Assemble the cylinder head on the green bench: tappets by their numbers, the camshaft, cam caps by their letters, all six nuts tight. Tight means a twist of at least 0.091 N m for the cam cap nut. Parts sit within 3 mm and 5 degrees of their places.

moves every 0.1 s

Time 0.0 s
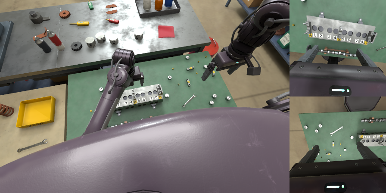C566 R575619329500600500404500472110e617514278 L481651330500600500596500528110e451617248 E485566

R499499498 L499499499
L495499498500499500500
L488499497500498500500
L476500495500496500500
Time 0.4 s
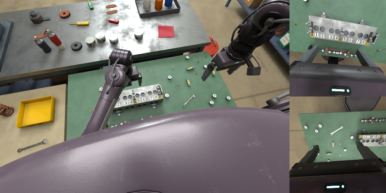C566 R575619329500600500404500472110e616514278 L477651330500600500595500530110e450618247 E485566

L463500493501494500500
L454500491500492500500
L450499491500491500500e493504486
L450499491500491500500e499503486
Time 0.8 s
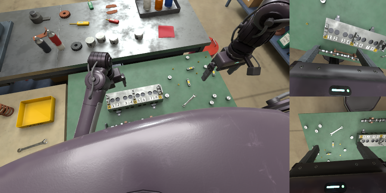C566 R575619329500600500404500472110e617514278 L457651326500600500591500542110e445620240 E485566

L451500491500491500500e499502489
L450500491500491500500e500501493
L450499491500491500500e503501497
L450499491500491501500e504500500
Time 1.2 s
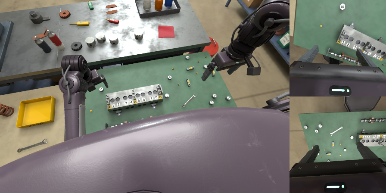C566 R575619329500600500404500472110e617514278 L435651323501600500584499554110e446620236 E485566

L450500491500491501500e502499504
L450500491500491500500e501498508
L450499491500491500500e499498512
L451499492500491500500e496498514
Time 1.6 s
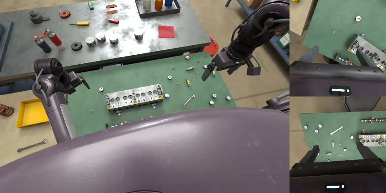C566 R575619329500600500404500472110e617514278 L413651319501600500576500565110e448620239 E485566

L453499492500492501500e493497515
L462500493500493501500e492496513
L475500495500495500500e493497509
L487499497
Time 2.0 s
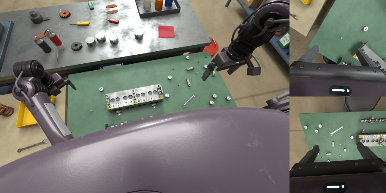C566 R575619329500600500404500472110e617514278 L399651316501600500570500572110e446619244 E485566

L495499498
hold
hold
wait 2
L499500498
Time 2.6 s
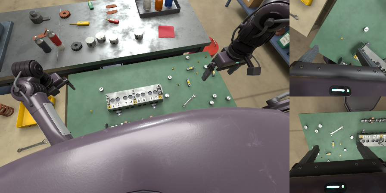C566 R575619329500600500404500472110e617514278 L398651316500600500569500572110e445619244 E485566

L499499497
hold
hold
hold
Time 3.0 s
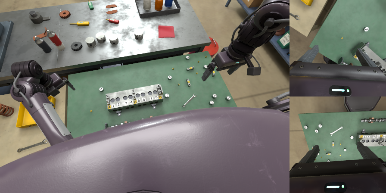C566 R575619329500600500404500472110e617514278 L398651316500600500569500572110e445619244 E485566

L499500499 B504497505
B514491517
B525484531
B531480537
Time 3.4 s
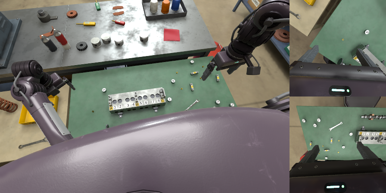C566 R575619330500600500404500472110e618514277 L398651317500600500569500572110e444619246 E485566

B529481534
B519487522
hold
hold
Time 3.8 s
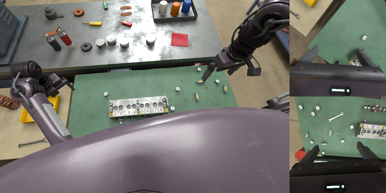C567 R575620326500600499404499472110e616513274 L397651314500600499570500572110e444618240 E485566

R498494488
hold
hold
hold
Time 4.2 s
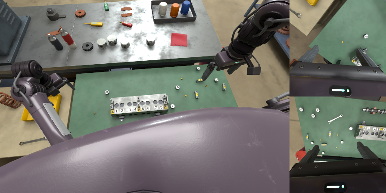C566 R575619330500600500404500472110e617514280 L398651317500600500569500572110e445619246 E485566

hold
hold
hold
hold
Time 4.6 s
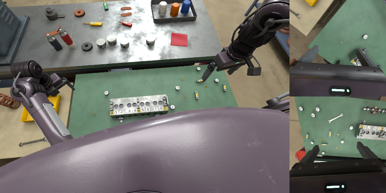C566 R575619328500600500404500472110e617514278 L398651316500600500569500572110e445619244 E485566

R499500498 L499501498
R500507501e500508504 L499507501e498506502
R500515501e500516502 L500515502e498515502
R500521499e500522502 L500521500e499520501
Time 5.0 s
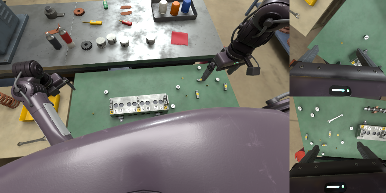C566 R575620329500600500404500472110e617513278 L398652316500600500570500572110e445617244 E485566

R500524498e500524503 L499524498e498521499
R499522497e500523503 L499523497e498521499
R499519497e500521502 L499520498e499520501
R499519498e500521502 L500519499e499519502
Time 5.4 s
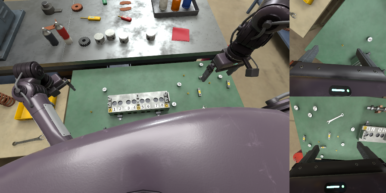C566 R575621329500600500404500472110e617514279 L398653316500600500569500572110e444618244 E485566

R500517499e499520502 L500518499e499519502
R500511499e499516499 L500512499e500518503
hold
hold
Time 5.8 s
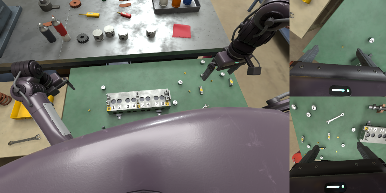C566 R575619329500600500404500472110e617514278 L398651316500600500570500572110e445619244 E485566

hold
hold
hold
E496498
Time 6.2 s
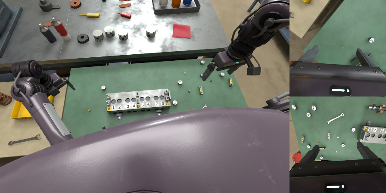C566 R575619329500600500404500472110e617514278 L398651316500600500569500572110e445619244 E485566

L499500499 E477487
E449471
E428458
E426457
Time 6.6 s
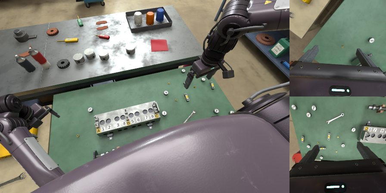C559 R553621341500600500412500452110e605516300 L383653290500600500552500585110e444621230 E472559

E446469
hold
hold
hold
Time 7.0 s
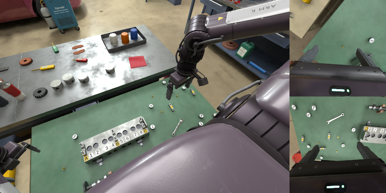C554 R538623346500600500420500440110e595518313 L376654271500600500540500592110e445622220 E464554

hold
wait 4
R500500498500499500500
R501500498500497500500
R502501499500495501500e502504500
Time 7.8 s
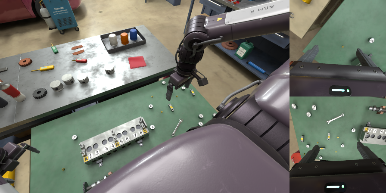C554 R538623346500600499422500438110e595518313 L376655271500600500540500592110e445622220 E464554

R502501499500493501500
R502502498500491501500e504507500
R502503498500489502500e506510499
R502504497500488502500e507510499
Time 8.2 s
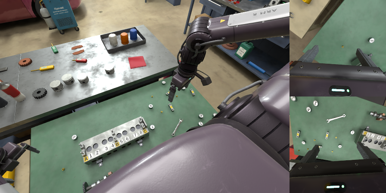C554 R539625346497600499432497427110e597520312 L376654271500600500540500592110e445622220 E464554

R502504497501486502500e506510499
R502505497501484502500e506512499
R501506496500482502500e507514500
R500507495500480502500e507514500
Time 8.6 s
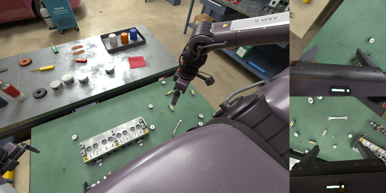C554 R539628345494600498454496411110e600525311 L376654271500600500540500592110e445622220 E464554

R499508495501479503500e505515500
R497509494501477503500e507518500
R496509494501475503500e507520501
R495510493501473504500e504520502
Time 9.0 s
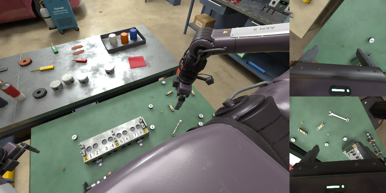C554 R538632343490599496490495401110e603531311 L376654271500600500540500592110e445622220 E464554

R493510492501471504500e503520503
R491510492502470504500e502521504
R489511491503468504500e501521505
R487511491503467505500e499520506
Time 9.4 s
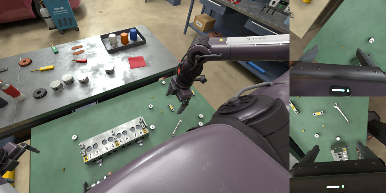C554 R534637340487599494531498405110e604539312 L376655271500600500540500592110e445622220 E464554

R486511490503465505500e498521507
R486510490504464504500e496520508
R485509491504463504500e494518510
R485509490504462504500e492517510
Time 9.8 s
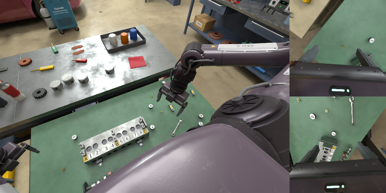C554 R527642336484598490581507442110e602547315 L376654271500600500540500592110e445622220 E464554

R485509491505462505500
R484508491506462505500
R485506491506462504500e490517512
R485505492506461503500e488513513
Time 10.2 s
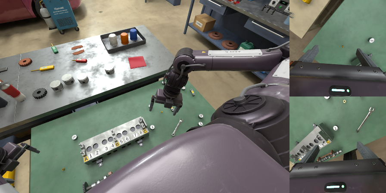C554 R520646332484598488599516498110e599554319 L376655271500600500540500592110e445622220 E464554

R486505494506461503500e487508514
R487505494506462503500e486505514
R489504495506463502500e487504513
R491503495506464502500e486503512
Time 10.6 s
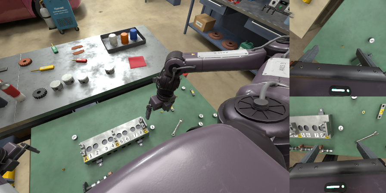C554 R515648330487599489582517554110e593556324 L376654271500600500540500592110e445622220 E464554

R492503496506465501500e486502512
R493502498506467501500e485502511
R494501499505468500500e488501510
R495501500505470499500e486499511
